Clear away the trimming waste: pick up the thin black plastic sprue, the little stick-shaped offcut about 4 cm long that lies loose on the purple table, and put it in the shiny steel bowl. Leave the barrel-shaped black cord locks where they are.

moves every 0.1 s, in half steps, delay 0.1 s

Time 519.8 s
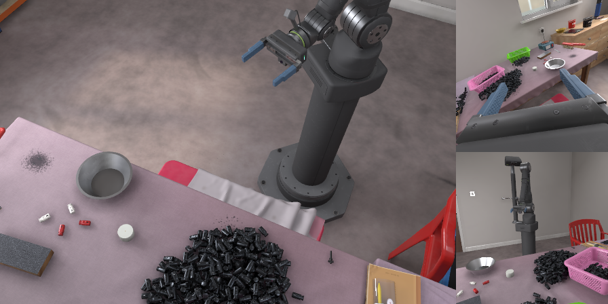C556 R524700450425515435435501576110

hold
R504508487503496497500
R512518466509488492500
R519528447515480485500
R524534438520478483500
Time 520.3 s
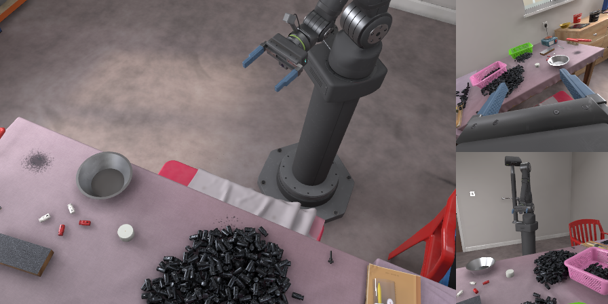C556 R526703444432523431429501570110

R528538431520476483500
R531538428520474481500
R534538426522474481500
R536536425524474482487
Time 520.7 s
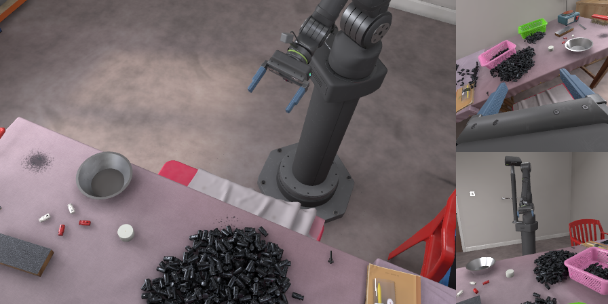C556 R532711429449542425418501557110

R539536422524474482500
R544536419524474482474
R547540416523476484500
R548540414522476488485
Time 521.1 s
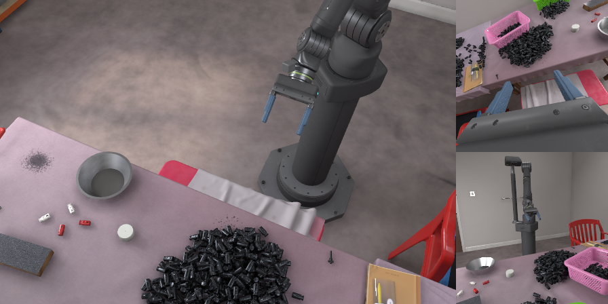C556 R541719411469560426409504541084

R551540410522478490500
R552538411521480491487
R554538413519480493500
R554540413516482494487
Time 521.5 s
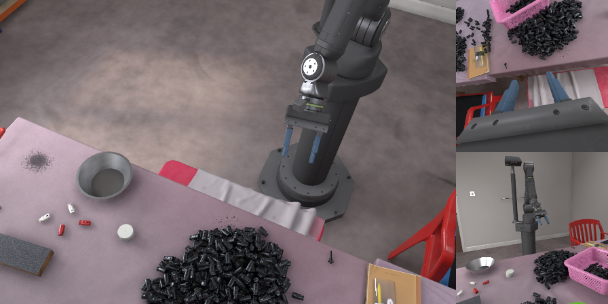C556 R552728392484573433404504527059

R553540415514484496500
R554542413513484498500
R550546419511484499500
R550550419511484499500
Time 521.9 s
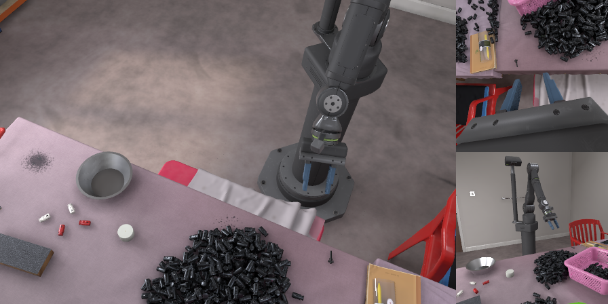C556 R563737373493579440401503516046

R549552423510486501500
R549558423512486501500
R542558433510488501500
R536558440510490503500
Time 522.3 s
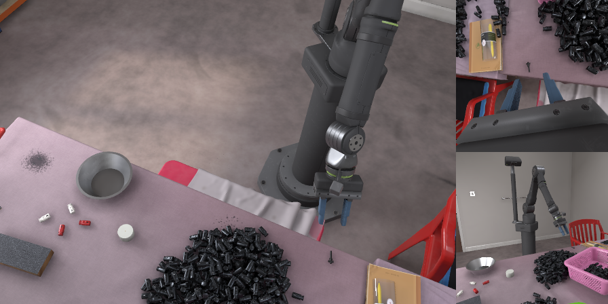C556 R573749357498584446400502506046

R525546457508492502500
R516534471506496502500
R509522482504498501500
R505512491
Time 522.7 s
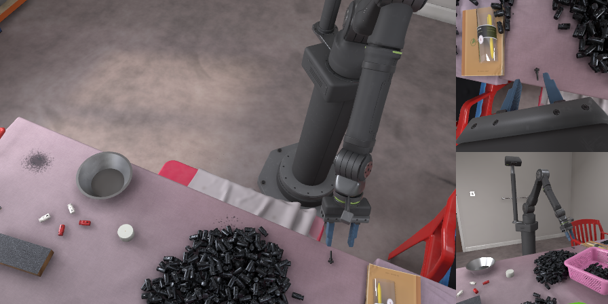C556 R577757350499587450400500502046

R501504496
hold
hold
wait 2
R488524490500500500484
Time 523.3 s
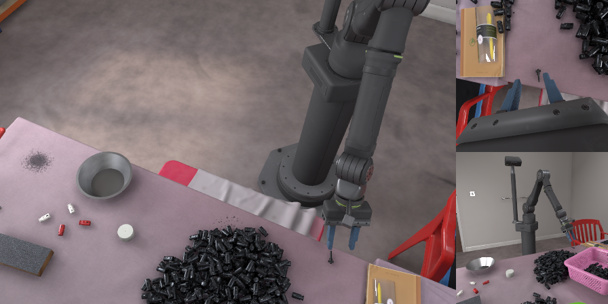C556 R578758349499587450400500502046

R477546479
R480554476
R490544478
R497534482
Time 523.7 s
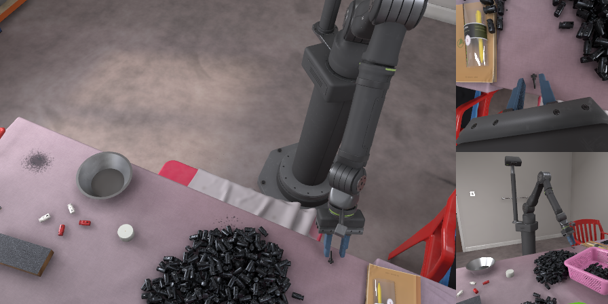C556 R574767345499587450400500502030

R499520489
R500510494
hold
hold
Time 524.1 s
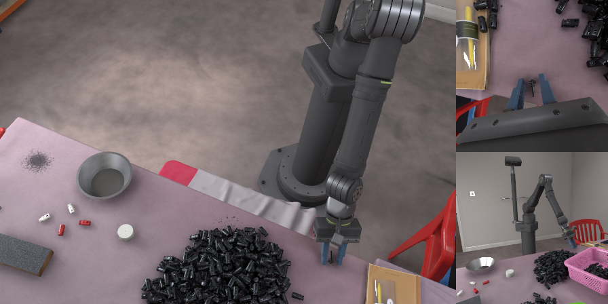C556 R574770344499587450400500502030

R501502498500500500470
hold
hold
hold
hold
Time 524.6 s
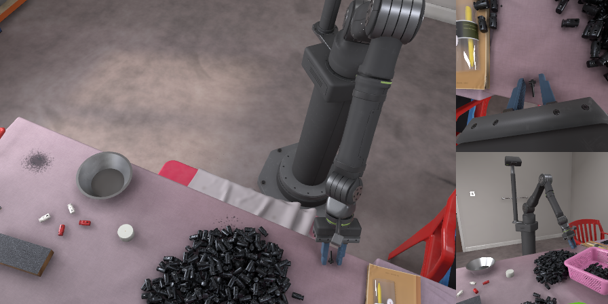C556 R574770343499587450400501502014

R500502500
R500500500
R500484500
R498466499
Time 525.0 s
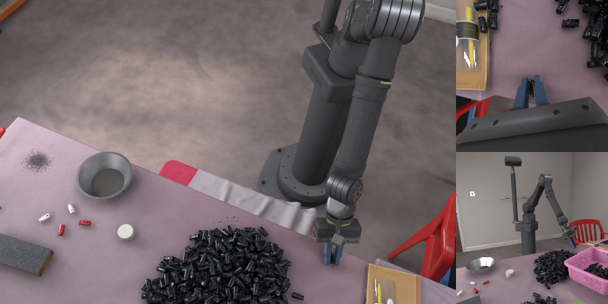C556 R574770343499587450400500502014

R491450504
R481444507
R484464506
R493488502
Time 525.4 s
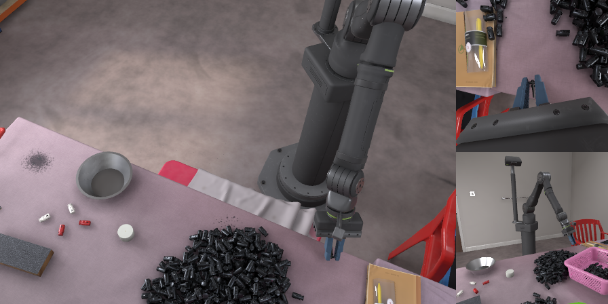C556 R571760344499587450400500502014

hold
hold
R471490508500504500500
R437478517500510500500
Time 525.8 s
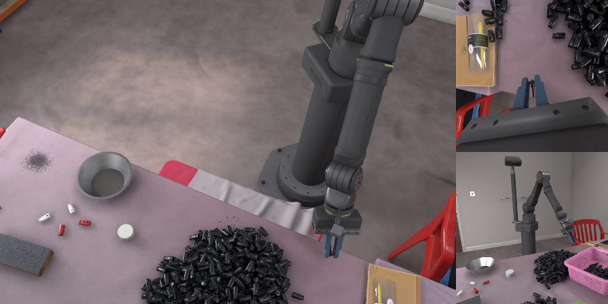C556 R571759344499587450400500503014

R411468527498514499500
R401470532499514502500
R391472538499516502500
R394478536499518502500
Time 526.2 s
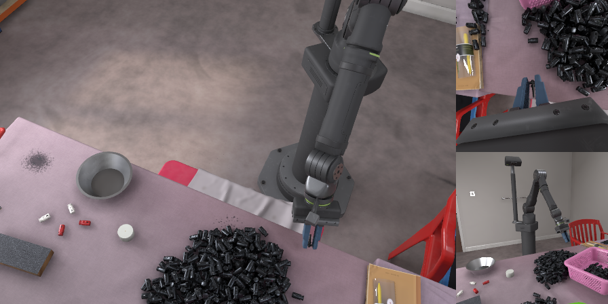C556 R551753350494586450401500512014

R391480540498518501500
R393482540499516502500
R391484540499516502500
R391484540499518502500
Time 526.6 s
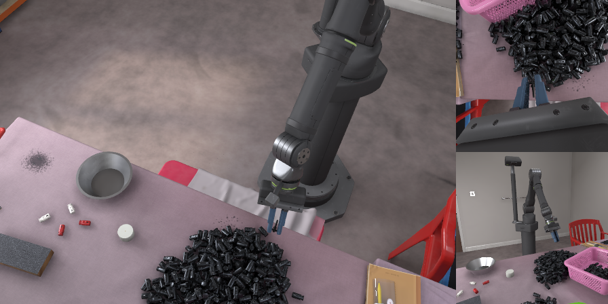C556 R528749359487586451403499525014

R393488540499518502500
R392490542499518502500
R392492542499516502500
R392494544498516501500
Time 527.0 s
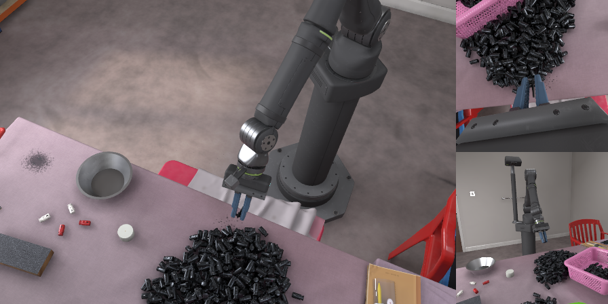C556 R505746368480585452407499537014

R394496545498516501500
R394496545499518502500
R391498546499518502500
R393500546500516500500
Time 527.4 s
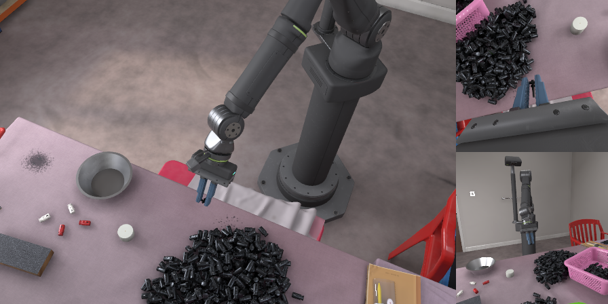C556 R482745378473585454412499548014

R398504546500516500500
R396506545499516502500
R396510545499516502500
R395512547498516501500
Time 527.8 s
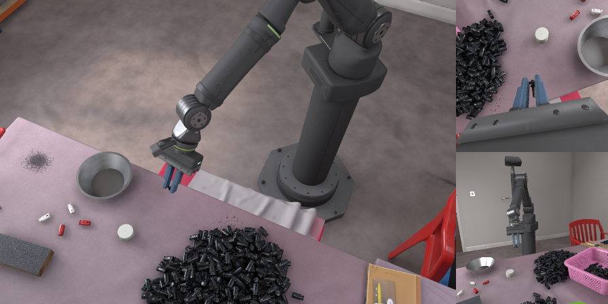C556 R459746388468584457419499558014

R396516549498516501500
R399522548499516502500
R402534545499516502500
R405546541498516501500
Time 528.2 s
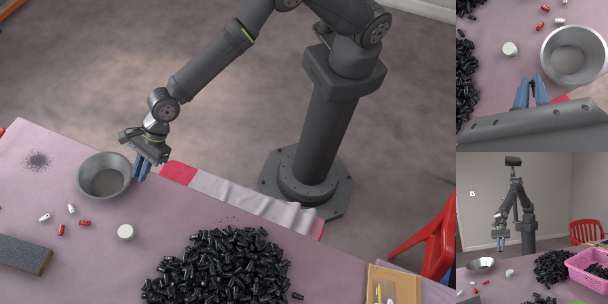C556 R437750398463584460426499567014

R423556530498514501500
R443562519499512502500
R462558508499510502500
R474550505499508502500
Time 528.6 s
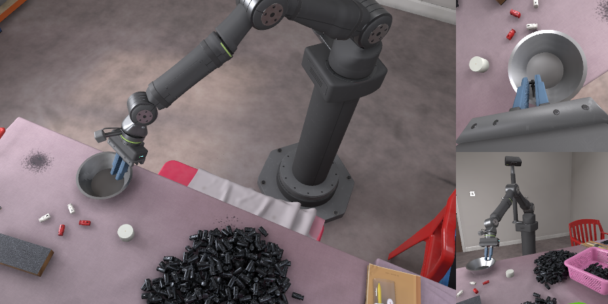C556 R422762404459583463433499574014

R483536501500506500500
R491524502498504499500
R496510499
hold
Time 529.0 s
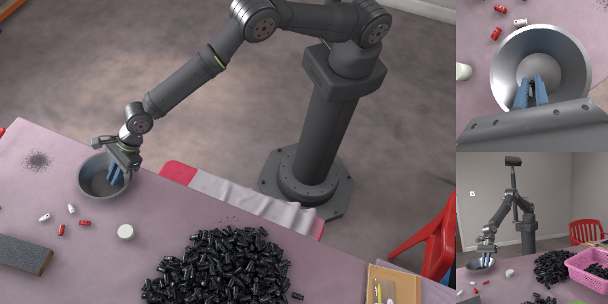C556 R419769404457583464436500577014

hold
hold
R502500501500500500514
hold
R500500500
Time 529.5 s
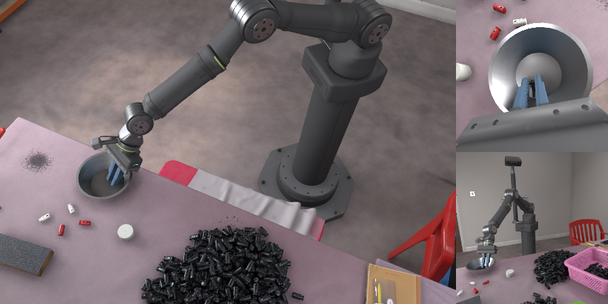C556 R419769404457583464436500577014

hold
hold
hold
R501488502
R505468505
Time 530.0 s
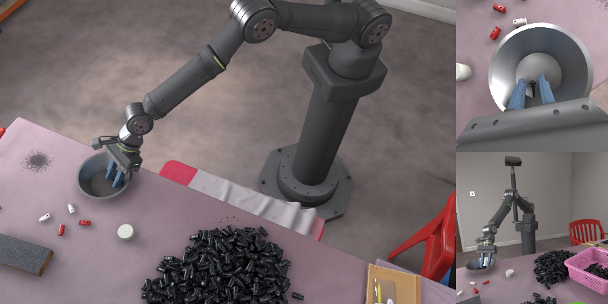C556 R419768404457583464436500577028

R512440510500500500522
R522418519
R534404528500500500540
R543400537500500500540
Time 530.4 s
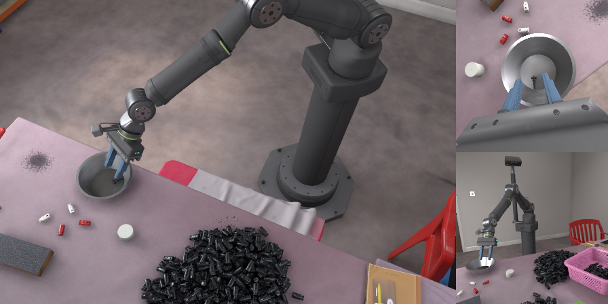C556 R424752408457583464436500577064

R544416535501500498540
R540430534501500498528
R529458523
R515480513
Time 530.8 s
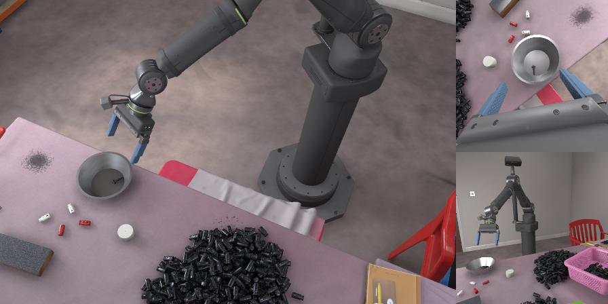C556 R432737415457583464436500577110

hold
hold
hold
hold
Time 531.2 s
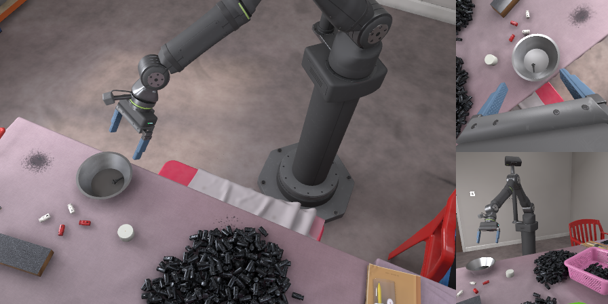C556 R432737415458583464436500577110

hold
hold
hold
hold
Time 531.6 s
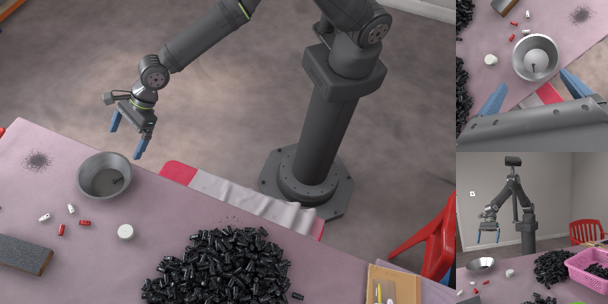C556 R432737415458583464436500577110

hold
hold
hold
hold
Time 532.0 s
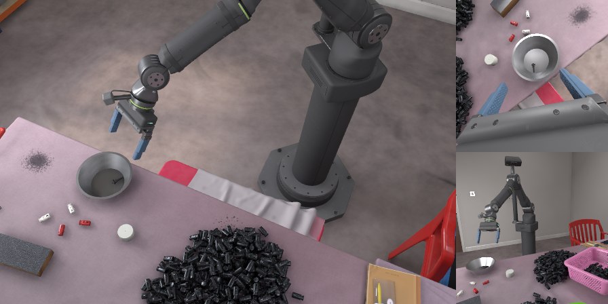C556 R432737415458583464436500577110

done
